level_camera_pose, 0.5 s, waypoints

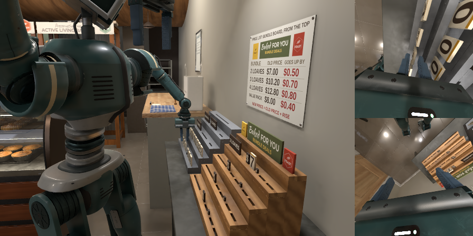R -52 -55 532, 0 100 0, 42 0 91, 110. L 41 406 1273, 0 100 -1, 100 0 9, 22. Base. Camera 1288, 0 22 98, 100 0 0
R487486383500600500542500591110 L510601568500600499600500509022 B500500500

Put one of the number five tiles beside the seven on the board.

L510603568500600500600500509000
